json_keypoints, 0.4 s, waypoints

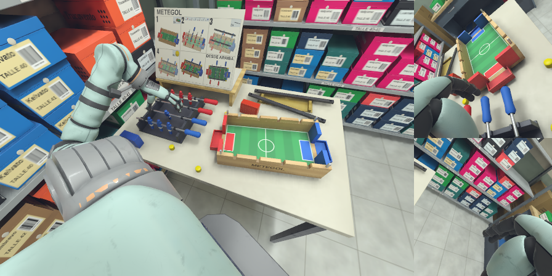R 502 -214 327, 0 0 -100, 100 0 0, 81, tips 13 -10 103, 18 89 104, 3 90 105. L 246 488 176, -6 5 -100, -75 65 8, 81, tips 13 14 101, 18 -94 101, 3 -96 101. Base. Head 48 49. Camera 102 59 552, 36 49 -80, 74 -67 -8
{"right": {"points": [502.5, -214.0, 447.5, 451.9, -213.9, 327.6, 552.5, -213.9, 327.3], "thumb": [12.6, -10.3, 103.3], "index": [17.8, 89.0, 104.3], "middle": [3.4, 89.6, 105.3]}, "left": {"points": [252.7, 481.9, 296.1, 207.9, 521.2, 180.4, 283.6, 455.4, 172.5], "thumb": [12.7, 13.5, 101.4], "index": [17.8, -93.7, 100.9], "middle": [3.4, -96.2, 101.2]}, "base": [0.0, 0.0, 0.000], "head": [0.833, 0.849]}

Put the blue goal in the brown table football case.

{"right": {"points": [502.6, -214.0, 447.4, 452.0, -213.8, 327.5, 552.6, -213.9, 327.3]}, "left": {"points": [143.6, 565.5, 243.9, 112.1, 622.9, 131.5, 161.0, 536.0, 118.4], "thumb": [12.7, 18.8, 98.8], "index": [17.9, -96.8, 99.6], "middle": [3.4, -97.7, 100.9]}, "base": [0.0, -0.1, -0.001]}
